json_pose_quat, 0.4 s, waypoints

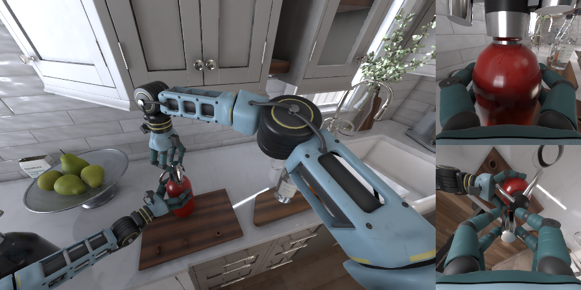R 517 37 325, -2 0 -100, 73 -68 -2, 21, tips 18 -19 131, 19 18 131, -19 20 131, -19 -20 131. L 545 31 163, 57 -82 1, -82 -57 0, 88, tips 19 50 132, 19 -55 131, -19 -58 131, -19 53 132. Base. Camera 138 -21 664, 78 -21 -60, -26 -97 0
{"right": {"position": [0.517, 0.037, 0.325], "rotation": [0.006, -0.917, -0.400, 0.009], "gripper": 0.021, "thumb": [0.018, -0.019, 0.131], "index": [0.019, 0.018, 0.131], "middle": [-0.019, 0.020, 0.131], "ring": [-0.019, -0.020, 0.131]}, "left": {"position": [0.545, 0.031, 0.163], "rotation": [0.328, 0.626, -0.325, 0.628], "gripper": 0.088, "thumb": [0.019, 0.050, 0.132], "index": [0.019, -0.055, 0.131], "middle": [-0.019, -0.058, 0.131], "ring": [-0.019, 0.053, 0.132]}, "base": [0.000, 0.000, 0.000]}

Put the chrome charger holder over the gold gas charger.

{"right": {"position": [0.523, 0.018, 0.324], "rotation": [0.008, -0.987, 0.160, 0.006], "middle": [-0.019, 0.000, 0.124], "ring": [-0.019, 0.000, 0.123]}, "left": {"rotation": [0.327, 0.626, -0.326, 0.628], "gripper": 0.074, "thumb": [0.019, 0.019, 0.130], "index": [0.021, -0.009, 0.126], "middle": [-0.017, -0.016, 0.130], "ring": [-0.017, 0.014, 0.129]}}
